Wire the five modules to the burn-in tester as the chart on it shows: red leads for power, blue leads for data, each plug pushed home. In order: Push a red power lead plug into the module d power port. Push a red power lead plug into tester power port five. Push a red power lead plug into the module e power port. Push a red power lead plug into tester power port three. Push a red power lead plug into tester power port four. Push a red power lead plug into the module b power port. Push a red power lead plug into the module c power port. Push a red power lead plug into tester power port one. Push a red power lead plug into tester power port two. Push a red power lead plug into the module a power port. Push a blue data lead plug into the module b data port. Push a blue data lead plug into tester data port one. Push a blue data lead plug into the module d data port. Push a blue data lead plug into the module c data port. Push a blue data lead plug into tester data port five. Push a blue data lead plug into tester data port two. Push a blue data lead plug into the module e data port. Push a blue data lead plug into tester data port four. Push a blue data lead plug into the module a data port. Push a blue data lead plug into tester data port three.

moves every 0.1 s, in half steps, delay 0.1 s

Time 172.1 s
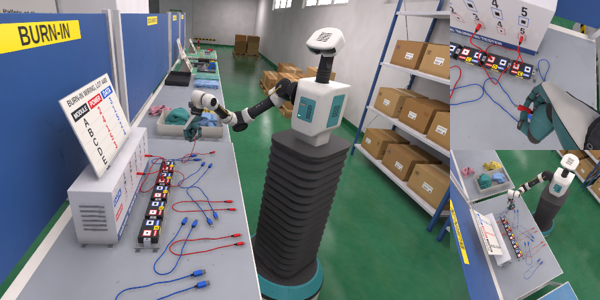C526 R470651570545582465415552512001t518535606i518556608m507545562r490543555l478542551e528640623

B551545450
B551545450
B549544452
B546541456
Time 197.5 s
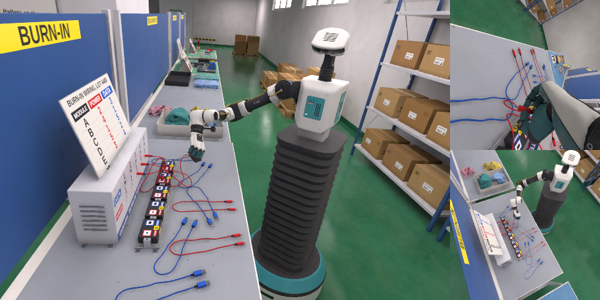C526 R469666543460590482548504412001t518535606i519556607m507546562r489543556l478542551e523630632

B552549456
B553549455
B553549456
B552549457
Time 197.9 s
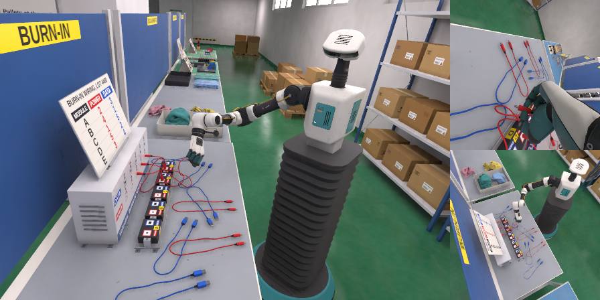C526 R468666531458590488534504406001t518535606i519556607m507546562r489543556l478542551e536629610

B549547459
B547545460
B544541463
B539537467
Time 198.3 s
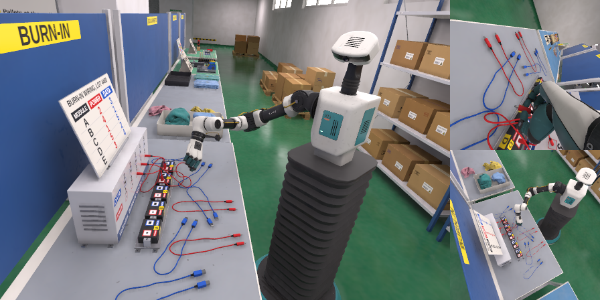C526 R467666522457590494523504403001t518535606i519556607m507546562r489543556l478542551e544629593

B535533471
B529528475
B523523480
B518518484
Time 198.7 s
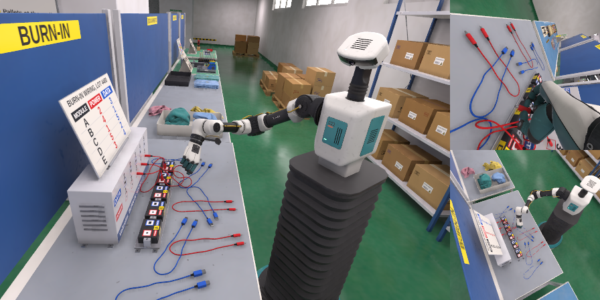C526 R465666516457590497515504401001t518535606i519556607m507546562r489543556l478542551e547629581

B512512490
B506506495
hold
Rt502508497
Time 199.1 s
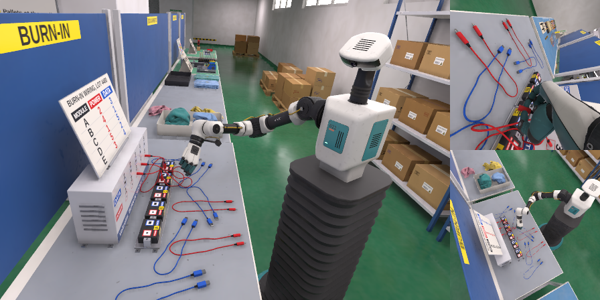C526 R464666514457590498512504401001t518535606i519556607m507546562r489543556l478542551e548629578

hold
hold
hold
hold
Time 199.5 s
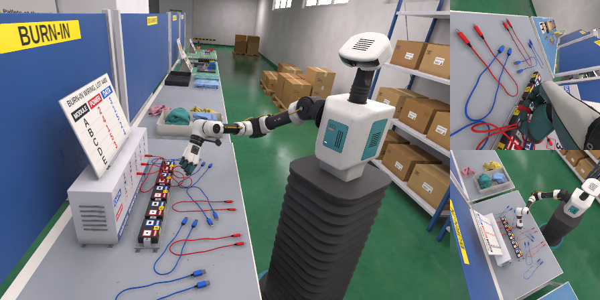C526 R465666514457590498512504401001t519535606i519556607m507546562r489543556l478542551e548630578

hold
hold
R506492494499500506500
R509486484498502512500
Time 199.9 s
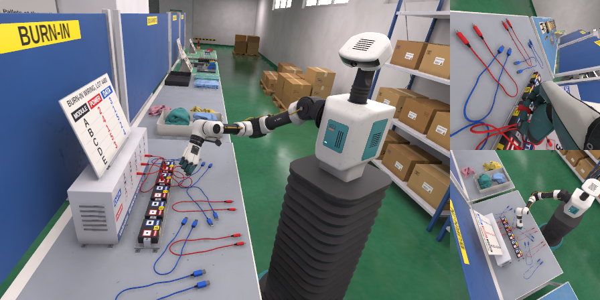C526 R465666514457590498512504401001t519535606i519556607m507546562r489543556l478542551e548630578

R518474467498502520500
R522464451497502526500
R520458429496502532500
R510460414494502536500
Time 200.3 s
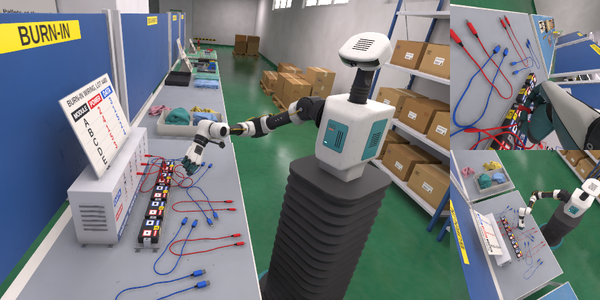C526 R467661507444583497510504401001t519535606i519556607m507546562r489543556l478542551e552633578

R493472405494502536500
R472486405495502534500
R454504409496502532500
R442520414497502530500t501510495i501492496
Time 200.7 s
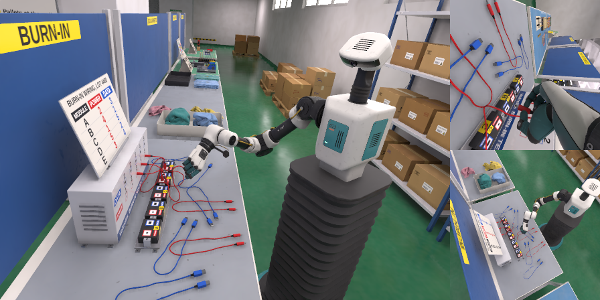C526 R465656492429570495509502400001t519535606i519556607m507546562r489543556l478542551e556649559

R433534422498502529500t502512494i502491495
R427544428497502526500t501514493i502489494
R426550439496502523500t502515491i503487492
R429552447497502521500t502516490i502485490
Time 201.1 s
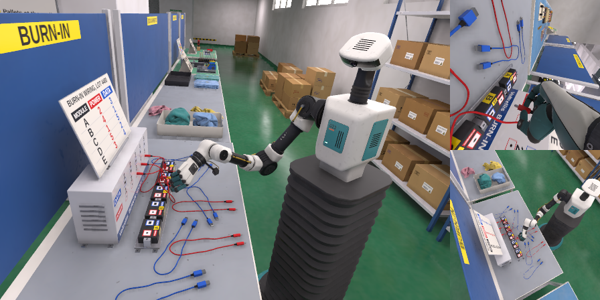C526 R450663474416554495507501400000t519536606i519556607m507546562r489543556l478542551e556656528

R437550461498502517500t502517490
R450548470497502514500
R467536485
R482526495500500504500
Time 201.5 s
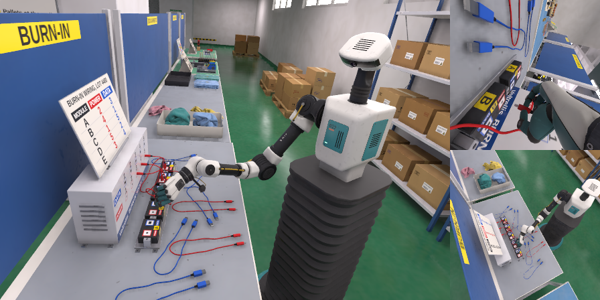C526 R438673466411545495506500400000t519536606i519556607m507546562r489543556l478542551e552654519

R492512502
Rt501513493i502488493
Rt501508496i501492496
Rt500507497i501493497
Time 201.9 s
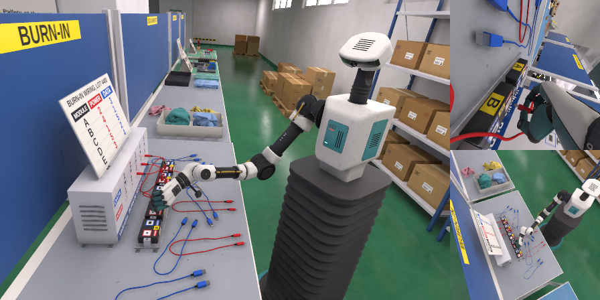C526 R436676466410544495506500400000t519536606i519556607m507546562r489543556l478542551e551653519

hold
Ri501493496
hold
hold
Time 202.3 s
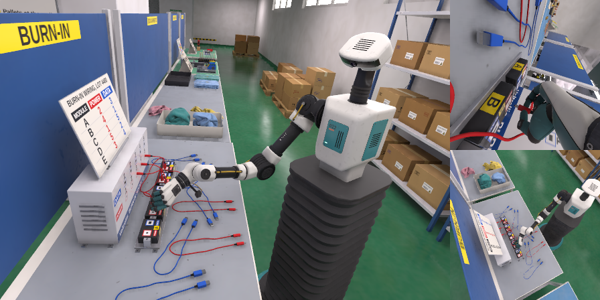C526 R436676466410544495506500400001t519535606i518557608m507546562r489543556l478542551e551653519

R503502499500500509500
R503510499499500515500
R504514500498500512500
R504508500
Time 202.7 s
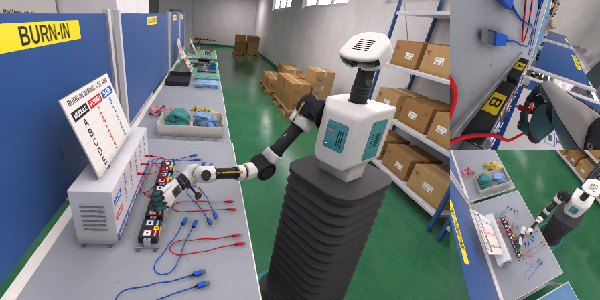C526 R436676466408539495506500400001t519535606i518557608m507546562r489543556l478542551e552654519

R503506499
R503504499
R503504499
R503504499
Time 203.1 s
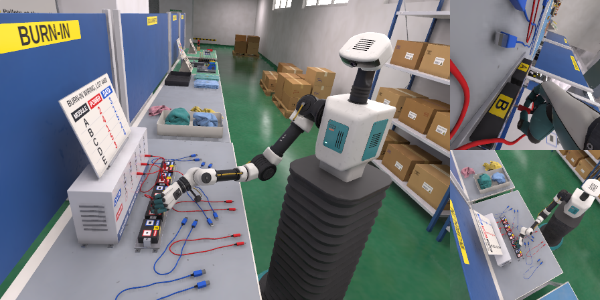C526 R436679466407537494506499400001t519535606i518557608m507546562r489543556l478542551e553654519

R503504499
hold
Rt502509495i502491494
Rt502511494i502489493
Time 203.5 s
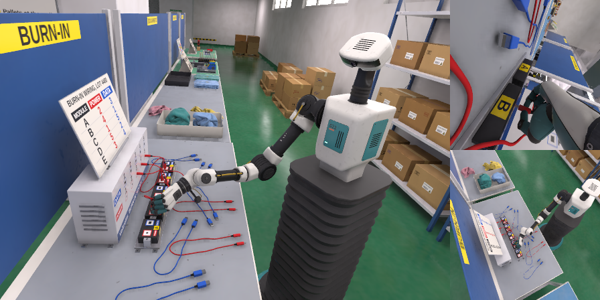C526 R436679466407537494506499400001t518536606i518557608m507546562r489543556l478542551e553654519

Rt502513493i503488493
Rt502514492i503487492
Rt502516491i503485491
Ri503485490
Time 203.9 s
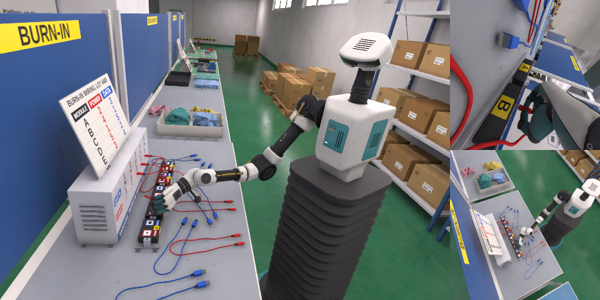C526 R436679466407537494506499400000t518536606i519556607m507546562r489543556l478542551e553654519

R504504500
R504506502
R505510503
hold
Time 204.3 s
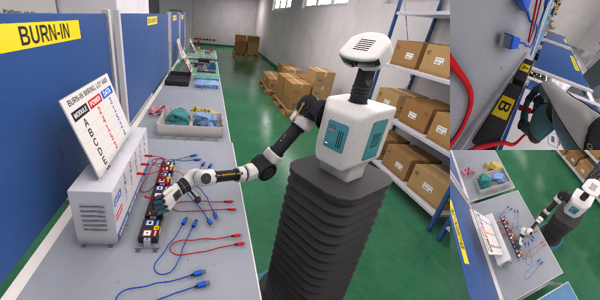C526 R436680466407537494506499400000t518536606i519556607m507546562r489543556l478542551e553654519

hold
R504508502
hold
hold
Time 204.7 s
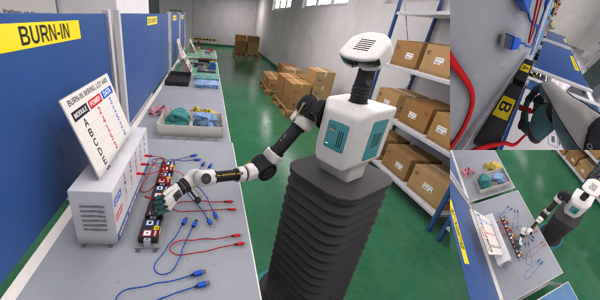C526 R436680466407537494506499400000t518536606i519556607m507546562r489543556l478542551e553654519

hold
R504510505
R503514506
hold
hold
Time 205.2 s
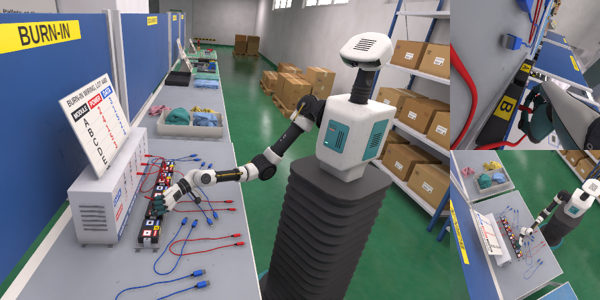C526 R436680466407536494506499400000t517537605i519557607m507546562r489543556l478542551e553654520

hold
R503516506
R503520506
R503520506
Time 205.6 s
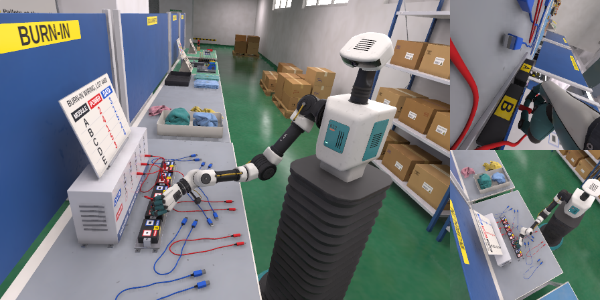C526 R436681466407536494506498400000t517537605i519557607m507546562r489543556l478542551e552654520

hold
hold
R503522506
R505524507t504515492i503484490
